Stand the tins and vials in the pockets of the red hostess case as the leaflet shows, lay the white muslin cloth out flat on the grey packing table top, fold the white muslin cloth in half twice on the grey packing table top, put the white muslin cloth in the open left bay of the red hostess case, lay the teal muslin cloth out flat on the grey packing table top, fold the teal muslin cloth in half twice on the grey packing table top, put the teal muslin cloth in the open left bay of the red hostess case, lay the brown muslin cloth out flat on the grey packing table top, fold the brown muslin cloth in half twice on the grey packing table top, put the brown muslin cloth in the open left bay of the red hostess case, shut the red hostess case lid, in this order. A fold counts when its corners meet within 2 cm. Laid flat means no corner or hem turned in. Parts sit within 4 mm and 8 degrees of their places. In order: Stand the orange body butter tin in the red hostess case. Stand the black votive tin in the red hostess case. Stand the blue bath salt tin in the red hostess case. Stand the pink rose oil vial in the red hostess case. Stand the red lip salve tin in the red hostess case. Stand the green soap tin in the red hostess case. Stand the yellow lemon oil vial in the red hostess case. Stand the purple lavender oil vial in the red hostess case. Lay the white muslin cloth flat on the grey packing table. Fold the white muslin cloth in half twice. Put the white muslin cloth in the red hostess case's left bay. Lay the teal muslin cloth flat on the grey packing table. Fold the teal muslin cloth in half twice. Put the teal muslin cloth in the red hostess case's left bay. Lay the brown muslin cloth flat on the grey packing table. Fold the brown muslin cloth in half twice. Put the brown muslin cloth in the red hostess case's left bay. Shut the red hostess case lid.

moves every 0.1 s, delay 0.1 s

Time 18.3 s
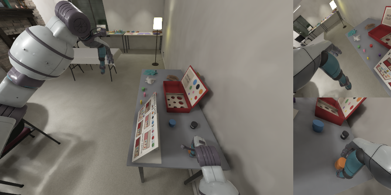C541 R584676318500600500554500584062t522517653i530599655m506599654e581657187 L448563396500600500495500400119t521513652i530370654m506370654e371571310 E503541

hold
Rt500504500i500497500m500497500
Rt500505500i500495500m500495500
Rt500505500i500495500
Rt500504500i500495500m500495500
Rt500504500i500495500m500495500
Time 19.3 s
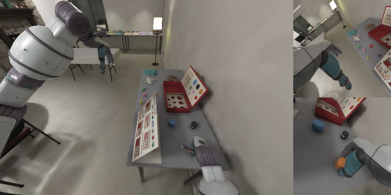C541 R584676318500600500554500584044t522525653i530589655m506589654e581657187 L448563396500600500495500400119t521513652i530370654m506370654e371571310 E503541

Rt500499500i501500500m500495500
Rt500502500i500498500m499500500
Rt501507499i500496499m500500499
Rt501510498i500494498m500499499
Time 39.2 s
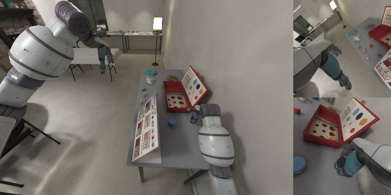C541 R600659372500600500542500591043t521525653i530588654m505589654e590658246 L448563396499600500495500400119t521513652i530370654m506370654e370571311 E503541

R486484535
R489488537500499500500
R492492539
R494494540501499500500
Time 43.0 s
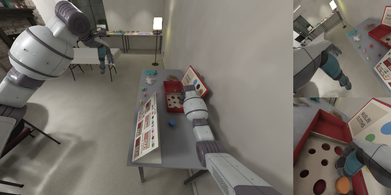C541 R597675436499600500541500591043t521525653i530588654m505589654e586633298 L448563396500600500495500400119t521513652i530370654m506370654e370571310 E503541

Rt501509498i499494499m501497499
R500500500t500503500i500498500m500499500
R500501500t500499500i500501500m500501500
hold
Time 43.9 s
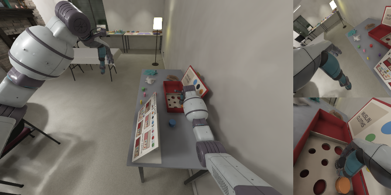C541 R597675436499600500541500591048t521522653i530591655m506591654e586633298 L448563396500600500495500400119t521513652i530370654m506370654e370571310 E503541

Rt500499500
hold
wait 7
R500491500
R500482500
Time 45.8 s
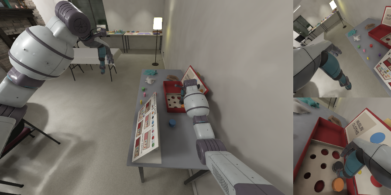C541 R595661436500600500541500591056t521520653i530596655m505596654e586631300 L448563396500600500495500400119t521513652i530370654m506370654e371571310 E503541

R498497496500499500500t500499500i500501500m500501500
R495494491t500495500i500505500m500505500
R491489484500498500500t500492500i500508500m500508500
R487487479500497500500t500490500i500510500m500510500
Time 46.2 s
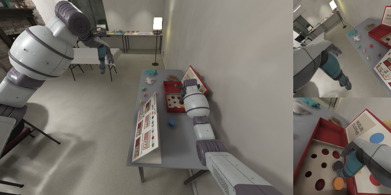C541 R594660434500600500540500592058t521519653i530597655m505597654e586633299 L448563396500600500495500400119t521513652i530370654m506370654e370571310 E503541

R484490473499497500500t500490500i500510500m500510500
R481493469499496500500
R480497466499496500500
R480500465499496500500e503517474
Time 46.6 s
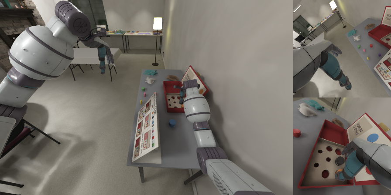C541 R589655425500600501536499593080t521508653i530608655m505608654e586639291 L448563396500600500495500400119t521513652i530370654m506370654e370571310 E503541

R479501465499495500500
R479501465499495501500
R480501465499495501500
R480502465499495501500
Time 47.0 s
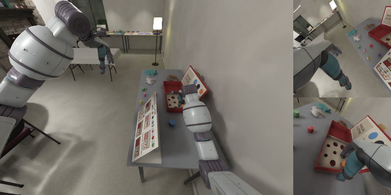C541 R580655410501600501530499595084t521506653i530610655m505610654e586646279 L448563395500600500495500400119t521513652i530370654m506370654e370571310 E503541

R480502464499495500500
R481502464499495500500
R481502465499495500500
R481504465499495501500
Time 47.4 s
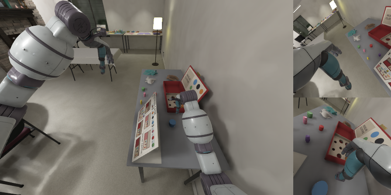C541 R570655393500600501522499598084t521506653i530610655m505610654e586652268 L448563395500600500495500400119t521513652i530370654m506370654e371571310 E503541

R482508465499495501500
R484511466498495500500
R487515473
R491517482
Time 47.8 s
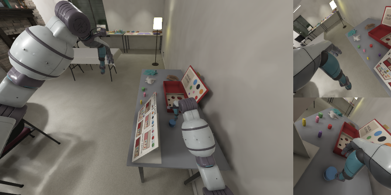C541 R563658378500600501515499599084t521506653i530610655m505610654e586656255 L448563395500600500495500400119t521513652i530370654m506370654e370571310 E503541

R495517490
R497513495
R499508498
hold
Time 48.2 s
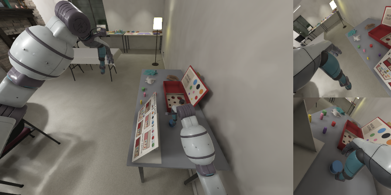C541 R560664372500600500514500599084t521506653i530610655m505610654e585658248 L448563395500600500495500400119t521513652i530370654m506370654e370571310 E503541

hold
hold
R500502500t500503500i500498500m500498500
R500505500t500506500i500495500m500495500
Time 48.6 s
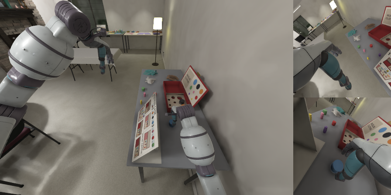C541 R560665372500600500514500599084t521506653i530610655m505610654e585658248 L448563395500600500495500400119t521513652i530370654m506370654e370571310 E503541

R500509500
R500511500t500502500i500499500m500499500
R500514500t500505500i500497500m500498500
R500516500t500499500i500499500m501500500
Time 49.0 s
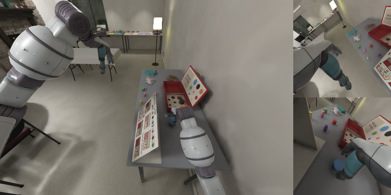C541 R560669372500600500514500599075t521511653i530606655m505606654e585659246 L448563395500600500495500400119t521513652i530370654m506370654e370571310 E503541

R499515500t500504500i500496500m500498500
R499512500t500499500i500499500m500499500
R500508500i500501500
R500505500i500501500
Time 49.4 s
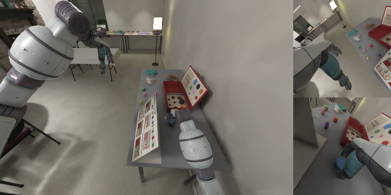C541 R560675372500600499514500599070t521513653i530603655m506605654e585659244 L448563395500600500495500400119t521513652i530370654m506370654e370571310 E503541

R500503500
R500501500
hold
hold
Rt500503500i500497500m500497500
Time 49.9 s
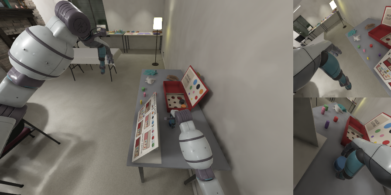C541 R560676372500600500514500599072t521512653i530604655m506605654e585659243 L448563395500600500495500400119t521513652i530370654m506370654e371571310 E503541

Rt500505500i500495500m500495500
Ri500495500m500495500
Rt500504500i500495500m500495500
Rt500504500i500495500m500495500
Ri500495500m500495500
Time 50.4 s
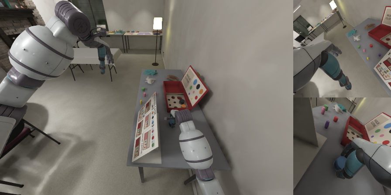C541 R560676372500600500514500599062t521517653i530599655m506599655e585659243 L448563395500600500495500400119t521513652i530370654m506370654e371571310 E503541

Rt500504500i500495500m500495500
Rt500504500i500495500m500495500
Rt500504500i500499500m500495500
Rt500499500i500501500m500499500
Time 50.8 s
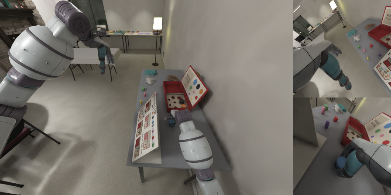C541 R560676372500600500514500599053t521520653i530594655m506593654e585659243 L448563395500600500495500400119t521513652i530370654m506370654e370571310 E503541

Rt500504499i500497499
Rt501509499i500493499m500498499
Rt501513498i500491499m500496499
hold
Rm500495499
hold
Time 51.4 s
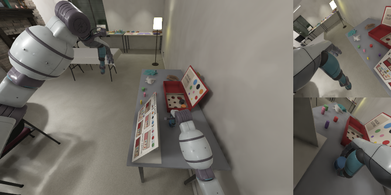C541 R560676372500600500514500599049t522522653i530592655m506592654e585659243 L448563395500600500495500400119t521513652i530370654m506370654e370571310 E503541

Ri499492499
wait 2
R500494500
R501488500
R501479501
R502473502
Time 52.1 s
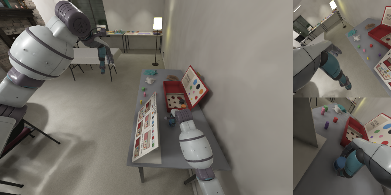C541 R560673372500600500514500599049t522522653i530592655m505591654e585659244 L448563395500600500495500400119t521513652i530370654m506370654e370571310 E503541

R506468508
R510469514500501500500
R514471521500503500500
R517477526500504500500
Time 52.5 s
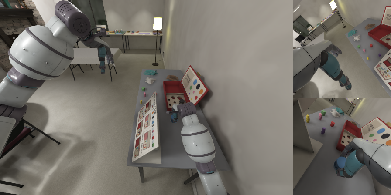C541 R562661376500600500515500599049t522522653i530592655m505591654e586657252 L448563395499600500495500400119t521513652i530370654m506370654e371571311 E503541

R519484530500504500500
R519490531500504500500
R520493532500505500500
R521494533500506500500t499512498
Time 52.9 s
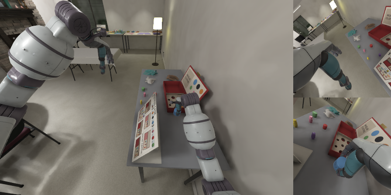C541 R570654388500600500521500598049t522522653i530592655m505591654e587653265 L448563395499600500495500400119t521513652i530370654m506370654e370571310 E503541

R520495533501506500500
R519496533501506499500e504487524
R519497533501506499500
R519497534501505499500
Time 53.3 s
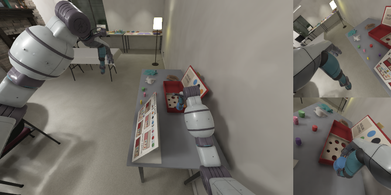C541 R579652402499600499529501596049t520522653i530591655m505591654e587647277 L448563395499600500495500400119t521513652i530370654m506370654e371571310 E503541

R517498535501505500500
R515498535501505500500
R513499536501505500500
R513500536501505499500
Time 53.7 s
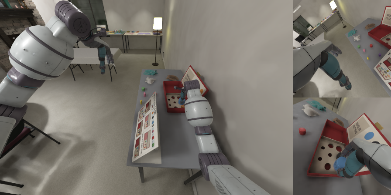C541 R587651417499600499536501593049t520522653i530591655m505591654e587640288 L448563395499600500495500400119t521513652i530370654m506370654e370571310 E503541

R512501537501505499500t502512499
R511502537501504499500e505476526
R511503537501504499500e511473525
R512504537e506473525
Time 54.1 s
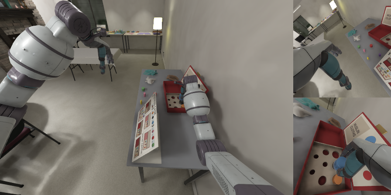C541 R592652433500600499543501590049t521522653i530591655m505591654e587630301 L448563395499600500495500400119t521513652i530370654m506370654e371571310 E503541

R510507536502501500500e497474525
R508510535e494475524
R505518530
R504526523501500500500
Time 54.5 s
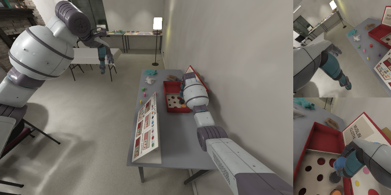C541 R597655449500600499545501589049t521522653i530592655m505591654e587618312 L448563396499600500495500400119t521513652i530370654m506370654e370571310 E503541

R502528513
R501524505
R499520500
R499514499
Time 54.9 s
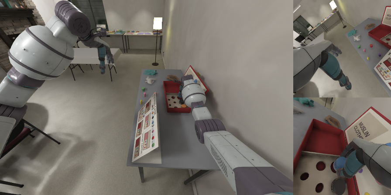C541 R598666455499600499545501589049t521522653i530592655m505591654e584613317 L448563395499600500495500400119t521513652i530370654m506370654e370571310 E503541

hold
hold
R500501500
hold
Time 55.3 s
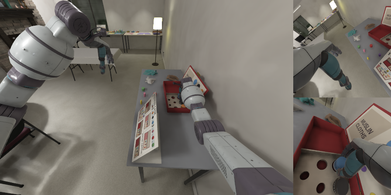C541 R598669455500600500545500589049t521522653i530591655m505591654e584614317 L448563396500600500495500400119t521513652i530370654m506370654e371571310 E503541

hold
R500500500
R499502501
R499504501
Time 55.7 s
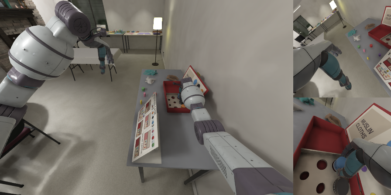C541 R598670455500600500545500589049t521522653i530591655m505591654e584614317 L448563396500600500495500400119t521513652i530370654m506370654e370571310 E503541

R500504500
R500504500
R500504500
hold
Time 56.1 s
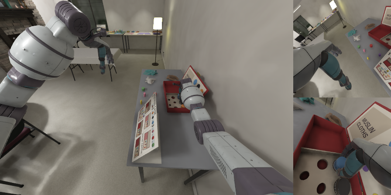C541 R598672455500600500545500589049t521522653i530591655m505591654e583614317 L448563396500600500495500400119t521513652i530370654m506370654e370571310 E503541

hold
hold
R500502500
R500505500
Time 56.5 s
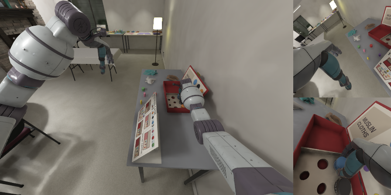C541 R598673455500600500545500589049t521522653i530591655m505591654e583614317 L448563396500600500495500400119t521513652i530370654m506370654e371571310 E503541

R500506500
R500504500
hold
R500500500
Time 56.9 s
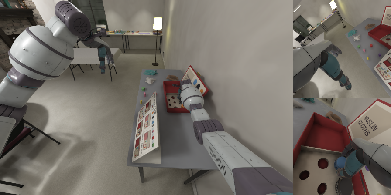C541 R598675455500600500545500589049t521522653i530591655m505591654e583614317 L448563395499600500495500400119t521513652i530370654m506370654e370571310 E503541

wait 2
Rt500509499i500494499m501497499
R500501500t500503500i500498500m500499500
Rt500499500i500501500m500501500
hold
Rt500499500i500501500m500501500
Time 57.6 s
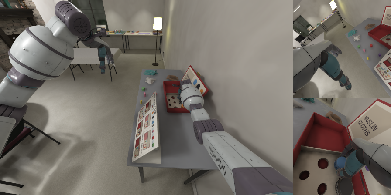C541 R598675455500600500545500589051t521521653i530592655m505592655e583613317 L448563396500600500495500400119t521513652i530370654m506370654e371571310 E503541

Ri500501500m500501500
Rt500497500i500503500m500503500
Rt500496500i500506500m500505500
Rt500497500i500507500
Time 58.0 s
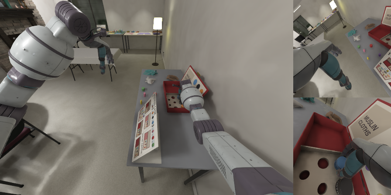C541 R598675455500600500545500589054t521520653i530593655m505594655e583614317 L448563396500600500495500400119t521513652i530370654m506370654e371571310 E503541

Rt501500500
Rt500501500i500507500
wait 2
Ri501506500
hold
